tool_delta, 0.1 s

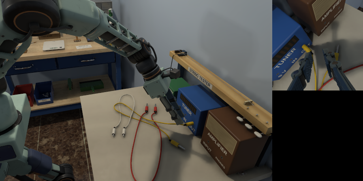R 159 472 582, 54 83 -16, -29 0 -96, 28. Camera 1390, 0 53 85, 100 -1 0

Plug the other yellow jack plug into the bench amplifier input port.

R483509494489500515500
